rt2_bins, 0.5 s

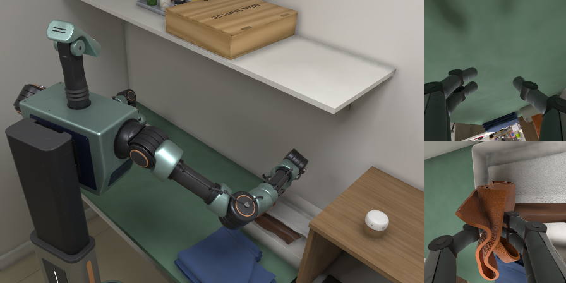R 495 -492 170, 24 37 -90, -23 -88 -42, 8, tips 0 -20 145, 12 6 147, -12 5 147. L 585 186 82, -11 -50 -86, 73 -62 27, 51, tips 0 34 145, 12 -33 147, -12 -34 147. Base. Camera -685 -837 1243, 72 38 -58, 49 -87 4

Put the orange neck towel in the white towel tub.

0 125 109 109 128 128 128 255 128 128 128 128 128 128 128 128 128 128 128 128 128 128 128 152 128 128 128 128 128 128 128 128 128 128 128 128
